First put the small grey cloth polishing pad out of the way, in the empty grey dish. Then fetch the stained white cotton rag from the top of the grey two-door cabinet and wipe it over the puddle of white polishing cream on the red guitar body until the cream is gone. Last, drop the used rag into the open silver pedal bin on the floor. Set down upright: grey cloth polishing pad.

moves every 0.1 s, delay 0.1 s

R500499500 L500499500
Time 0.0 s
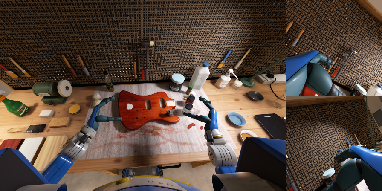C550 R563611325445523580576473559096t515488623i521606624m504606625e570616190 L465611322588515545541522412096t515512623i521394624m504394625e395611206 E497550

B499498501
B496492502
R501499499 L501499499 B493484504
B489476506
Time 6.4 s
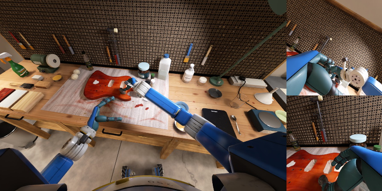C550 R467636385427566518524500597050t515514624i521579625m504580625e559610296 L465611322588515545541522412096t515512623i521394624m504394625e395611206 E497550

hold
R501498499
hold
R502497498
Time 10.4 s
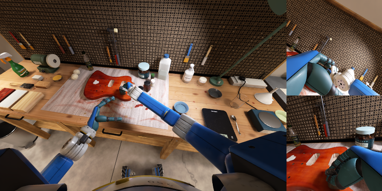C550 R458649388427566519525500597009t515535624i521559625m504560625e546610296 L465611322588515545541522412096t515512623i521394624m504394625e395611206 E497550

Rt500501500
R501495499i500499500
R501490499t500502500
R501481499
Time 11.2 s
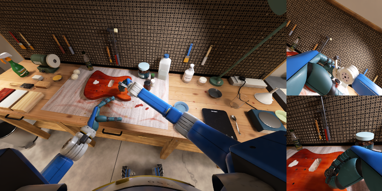C550 R458639388427566519525500597014t515531625i521560626m505560625e549609297 L465611322588515545541522412096t515512623i521394624m504394625e395611206 E497550

hold
hold
R501498499
hold
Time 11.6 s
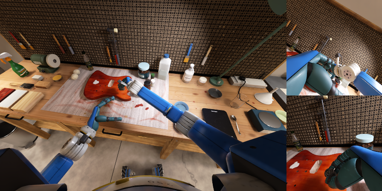C550 R458637387427566519525500597014t515531625i521560626m505560625e550608298 L465611322588515545541522412096t515512623i521394624m504394625e395611206 E497550

R502497499
R505493499
R510487499
R522479500
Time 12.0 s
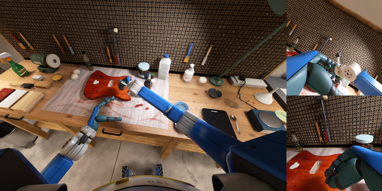C550 R459635388427566519525500597014t515531625i521560626m505560625e550608298 L465611322588515545541522412096t515512623i521394624m504394625e395611206 E497550

R536476500500502500500
R547482499500507500500
R553492498500512500500e530510487
R556498498500514500500
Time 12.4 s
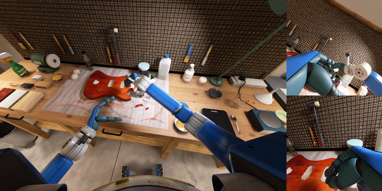C550 R473628388428566523531500595014t515531625i521560626m505560625e560609297 L465611322588515545541522412096t515512623i521394624m504394625e395611206 E497550

R559499499499513500500
R561500499499513500500
R562501499500513499500e530506482
R562501499500513499500
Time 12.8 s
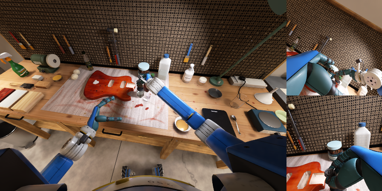C550 R495629388434566535547501588014t515531625i521560626m505560625e571613290 L465611322588515545541522412096t515512623i521394624m504394625e395611206 E497550

R561500499500512499500
R562500499499513500500
R561501499499513500500e525501482
R561500499500513500500e524499483
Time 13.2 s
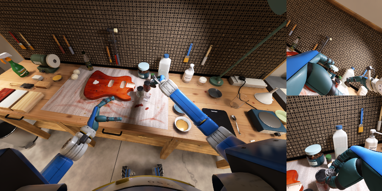C550 R519629388441567545561501579014t515531625i521560626m505560625e581615283 L465611322588515545541522412096t515512623i521394624m504394625e395611206 E497550

R561500499500513499500e523498484
R561500499500513499500e520498484
R560501500500513500500e519497486
R560501500500513500500
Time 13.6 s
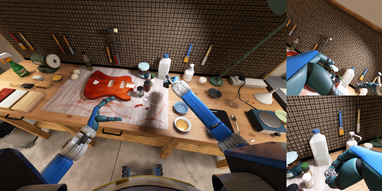C550 R543630389450567554574501567014t515531625i521560626m505560625e590615276 L465611322588515545541522412096t515512623i521394624m504394625e395611206 E497550

R560501499499513500500
R560500499499512499500
R560500499499512499500e515494490
R561500500500513499500e515493492
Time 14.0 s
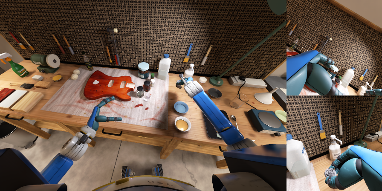C550 R566631389460568561584501554014t515531625i521560626m505560625e597613271 L465611322588515545541522412096t515512623i521394624m504394625e395611206 E497550

R561500500500514500500e514494493
R559500500500513500500e511495495
R560500499500513499500e510494496
R560500499500513499500e509493498
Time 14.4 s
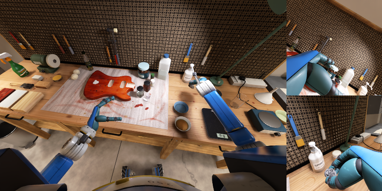C550 R590631390471568567592501539014t515531625i521560626m505560625e602611268 L465611322588515545541522412096t515512623i521394624m504394625e394611206 E497550

R560500499500513499500e508492500
R560500500499513500500e507492503
R559500500499513499500e505492506
R555502500500516499500e502494509
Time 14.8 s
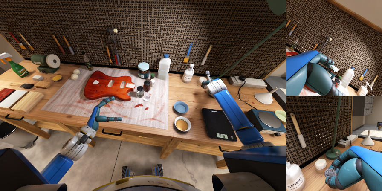C550 R614632390483569570597501522014t515531625i521560626m505560625e605608267 L465611322588515545541522412096t515512623i521394624m504394625e395611206 E497550

R550504500500517499500
R546511500500512500500
R543518500
R535528499
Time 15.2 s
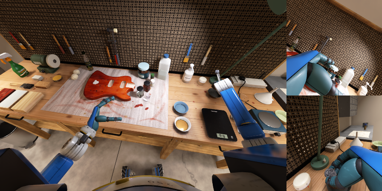C550 R634636390496569572600501505014t515531625i521560626m505560625e606606271 L465611322588515545541522412096t515512623i521394624m504394625e395611206 E497550

R524534499500500499500
R513532498
R506521499
R502509499
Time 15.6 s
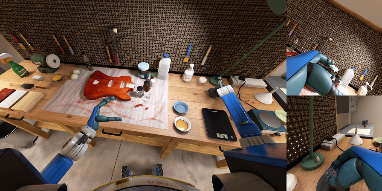C550 R643648390497570572600500505014t515531625i521560626m505560625e604606273 L465611322588515545541522412096t515512623i521394624m504394625e394611206 E497550

hold
hold
hold
hold
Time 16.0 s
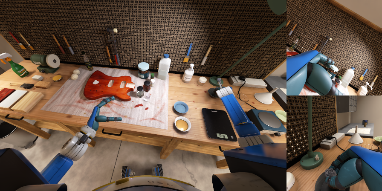C550 R644650390497570572600500505014t515531625i521560626m505560625e603606273 L465611322588515545541522412096t515512623i521394624m504394625e394611206 E497550

hold
R498498500
hold
R498498499
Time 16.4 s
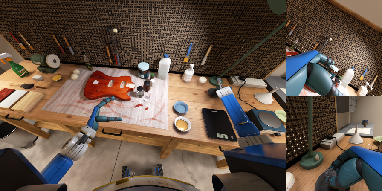C550 R643650391497570572600500505014t515531625i521560626m505560625e603606273 L465611322588515545541522412096t515512623i521394624m504394625e394611206 E497550

hold
hold
hold
R499502499
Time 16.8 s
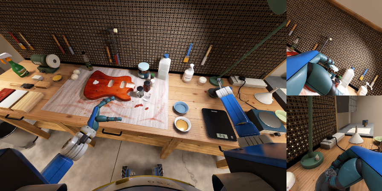C550 R643650391497570572600500504014t515531625i521560626m505560625e603607273 L465611322588515545541522412096t515512623i521394624m504394625e394611206 E497550

R499507499
R499513499
R500516499
R500516499e496500505
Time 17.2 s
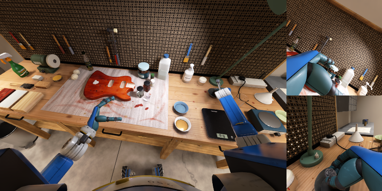C550 R643654391497570572600500505014t515531625i521560626m505560625e602607274 L465611322588515545541522412096t515512623i521394624m504394625e394611206 E497550

R499512499
R499505499
hold
hold
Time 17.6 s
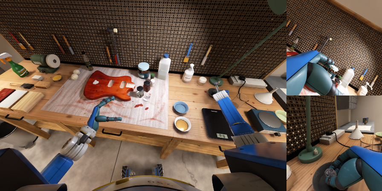C550 R643659391497570572600500505014t515531625i521560626m505560625e601607275 L465611322588515545541522412096t515512623i521394624m504394625e394611206 E497550

R500498498
hold
R500499499t500502500i500499500m499500500
Rt500497500i500505500m499505500
